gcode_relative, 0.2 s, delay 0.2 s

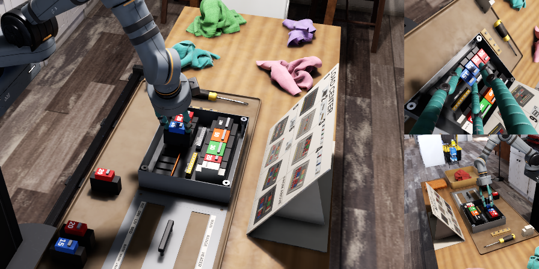R 556 121 953, 0 47 -88, 0 88 47, 51. Base. Camera 836 -934 1837, -15 75 -65, 97 22 3

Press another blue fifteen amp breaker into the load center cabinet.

G91 G1 X0.3 Y-0.5 Z-1.0 A0.0 B0.0 C0.0 S11.9
